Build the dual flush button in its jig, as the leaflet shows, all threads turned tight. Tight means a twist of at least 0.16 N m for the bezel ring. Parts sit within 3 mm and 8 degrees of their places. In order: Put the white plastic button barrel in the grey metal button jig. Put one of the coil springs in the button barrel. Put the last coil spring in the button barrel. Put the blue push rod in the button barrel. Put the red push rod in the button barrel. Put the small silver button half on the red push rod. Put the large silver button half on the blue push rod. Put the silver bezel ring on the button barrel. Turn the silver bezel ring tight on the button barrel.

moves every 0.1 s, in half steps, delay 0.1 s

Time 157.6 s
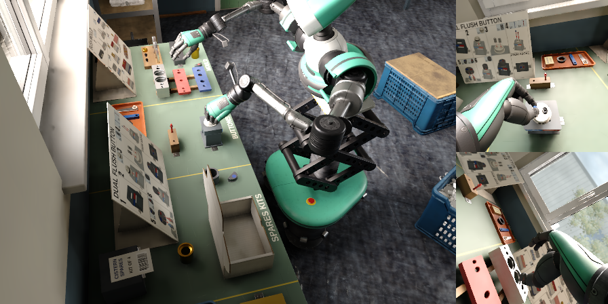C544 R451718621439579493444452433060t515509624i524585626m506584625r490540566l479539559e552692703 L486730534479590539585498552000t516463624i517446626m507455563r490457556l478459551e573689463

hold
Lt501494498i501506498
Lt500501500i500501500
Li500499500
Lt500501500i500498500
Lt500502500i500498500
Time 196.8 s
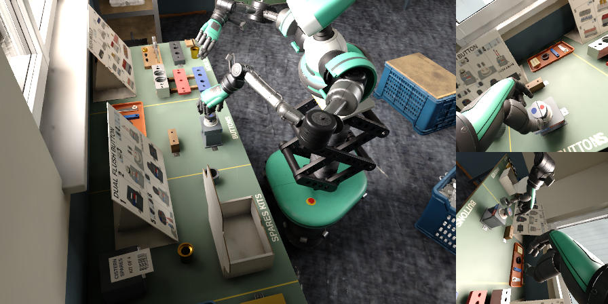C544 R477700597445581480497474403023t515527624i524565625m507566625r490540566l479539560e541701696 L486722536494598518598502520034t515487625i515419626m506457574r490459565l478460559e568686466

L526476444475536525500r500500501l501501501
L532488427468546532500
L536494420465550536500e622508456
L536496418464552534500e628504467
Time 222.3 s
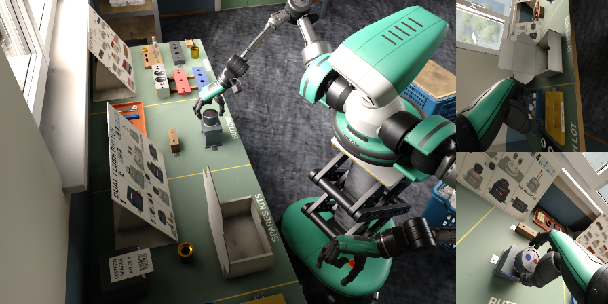C544 R486729536501600500402501479065t515507624i524587626m507587626r490540566l478540558e566652597 L564718369456581461577512438034t515487625i515419626m506457574r490460566l479461560e684688382

R497498506500422500500e506556531
R497500504500420500500l500499501e492592539
R500502500500410500500
R500504500500400500500
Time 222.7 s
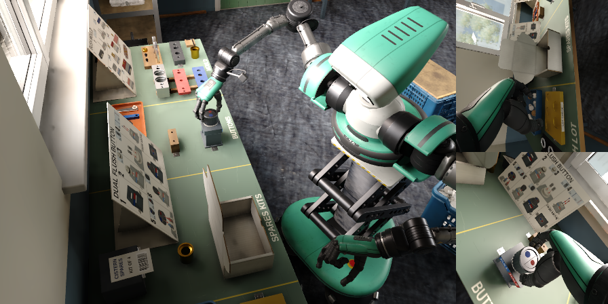C544 R486729536501600500434501425065t515507624i524587626m507587626r490540566l478539560e567668604 L564718369456581461577512438034t515487625i515419626m506457574r490460566l479461560e684689382

R499500498500392500500
R501500497500386500500
R502500499500382500500
R502502499502380499500
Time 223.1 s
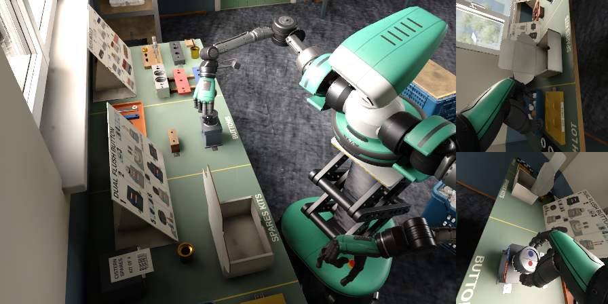C544 R486729536500600500507500400065t515507624i524587626m507587626r490540566l478539560e553681602 L564717369456581461577512438034t515487625i515419626m506457574r490460566l479461560e684689382

R502500499502380499500
R502502499502386499500
R501500502502424499500
R501500502502468499500
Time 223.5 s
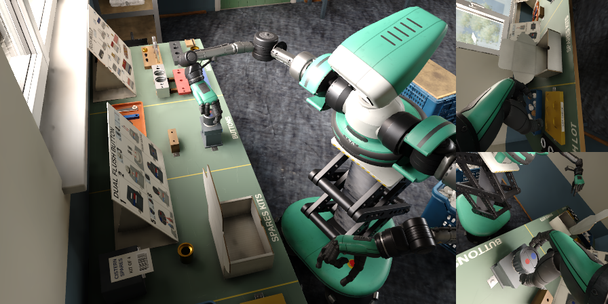C544 R486729536500600499569499428065t515507624i524587626m507587626r490540566l478539560e539689593 L563718369456581461577512438034t515487625i515419626m506457574r490460566l479461560e684689382

hold
hold
hold
hold
R500500500501502502500t500505500i500496500m500495500
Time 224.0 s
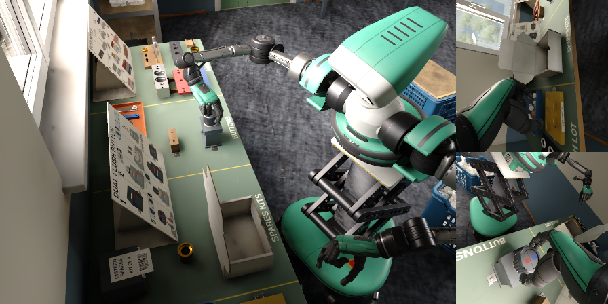C544 R486729536500600500574500432065t515507624i524587626m507587626r490540566l478539560e536691591 L564718369456581461577512438034t515487625i515419626m506457574r490460566l479461560e684689382

R501500502501504502500
R501500502500510500500i500496500m500495500
R500500500500518500500t500504500i500495500m500494500
R498498501500532500500t500504500m500494500
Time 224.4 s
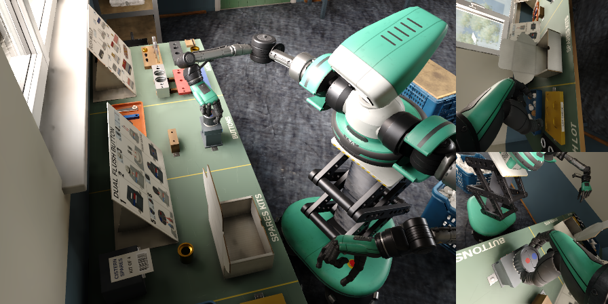C544 R486729536500600500570500429056t515511624i524582626m507581626r490540566l478539560e536691591 L564718369456581461577512438034t515487625i515419626m506457574r490460566l479461560e684689382

R499498503500550500500t500499500i500495500m500494500
R499498503500576500500t500503500i500499500m500498499
R501498502500598500500t501511499i499496499m499495498r500500498l501501498e580452549
R499498503499610503500t502520498i499493499m499493498r500500497
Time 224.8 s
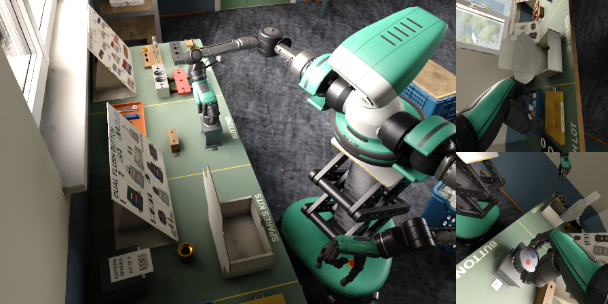C544 R486729536500600501536501407052t515511625i524579626m507578626r490540566l478539560e543686597 L563718369456581461577512438034t515487625i515419626m506457574r490460566l479461560e684689382

R499496503499612503500t502520497i499492499m499491498l501501497
R501496502498612501500t502520497i499490499m500489498r500500497
R500496500498610501500r500500497l501500498
R500496500499600503500m500489497l500500498
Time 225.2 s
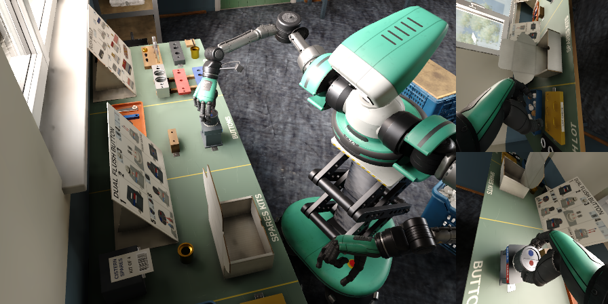C544 R486729536501600501460501409049t515514624i524579625m506578626r490540562l479540556e560675604 L564718369456581461577512438034t515487625i515419626m506457574r490460566l479461560e684688382

R500496500499590503500r500500497l500500498
R501494497499584503500
R501496497498580501500r500501497l500501498
R501496497498580501500e494438464
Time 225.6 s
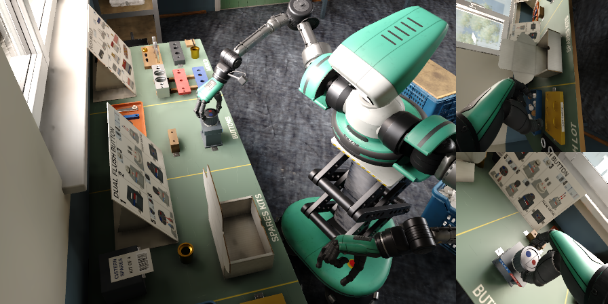C544 R486729536501600501413501450049t515514624i524579625m506577625r490540559l479540554e569660602 L564717369456581461577512438034t515487625i515419626m506457574r490460566l479461560e684688382

R499498498498584501500
R498498497498594501500m500490498r500501498l500501498
R498498497498602501500
R499500498498608501500e412518474
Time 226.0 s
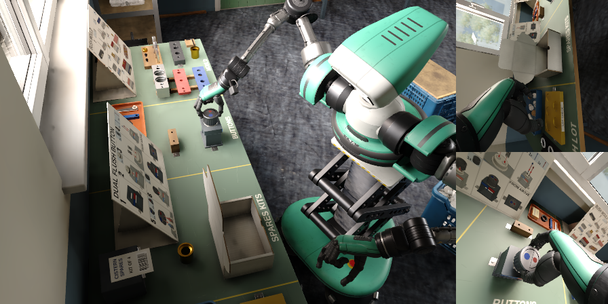C544 R486729536501600500402501518049t514513624i524578625m506577625r490542557l478542551e561652595 L564717369456581461577512438034t515487625i515419626m506457574r490460566l479461560e684689382

R499500498500610500500r500501499e401528466
R499500498500612500500e398528454
R500502500499614498500e410512438
R502500499497614499500
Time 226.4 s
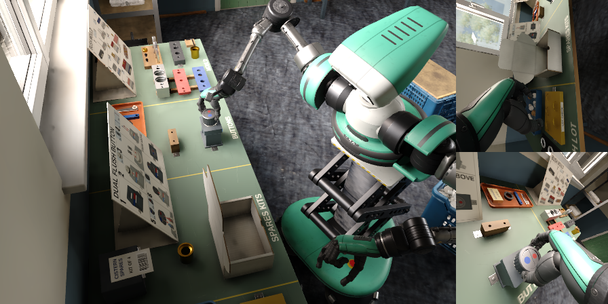C544 R485729536499600500434500575049t513514624i524578625m506577625r490542556l478542551e547656589 L564718369456581461577512438034t515487625i515419626m506457574r490460566l479461560e684688382

R501500497499614498500
R501500497499612498500t505520497e456466417
R501500497497596499500e472468429
R500498496497556499500
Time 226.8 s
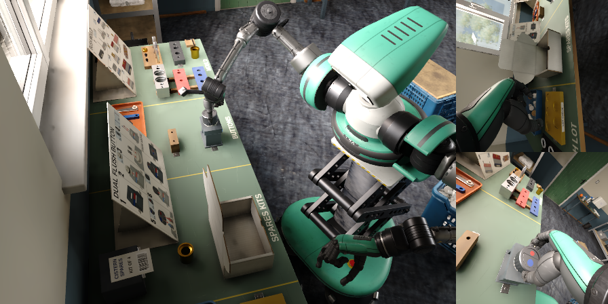C544 R486729537499600501512499599049t514514624i524579626m506578625r490542556l478542551e533650570 L563717369456581461577512438034t515487625i515419626m506457574r490460566l479461560e684688382

hold
hold
R499498498496502500500
hold
hold
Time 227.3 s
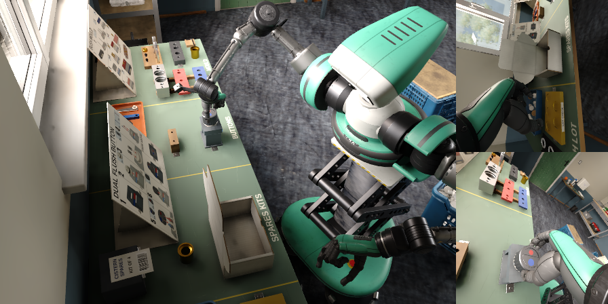C544 R486729536500600501521499598049t515515624i524580626m506579625r490542556l478542551e532650568 L564717369456581461577512438034t515487625i515419626m506457574r490460566l479461560e684689382

R500500500500500500500
hold
hold
Rt502518497i499488498
